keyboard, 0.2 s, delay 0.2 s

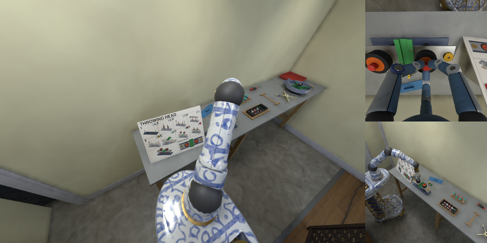R 272 661 603, -1 100 1, -100 -1 3, 11, tips 0 -12 146, 11 6 146, -14 8 146. Base. Camera 803, 0 74 67, 100 0 0

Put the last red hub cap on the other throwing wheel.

> z3 thumb 0 -3 1 index 3 1 1 middle -4 2 1
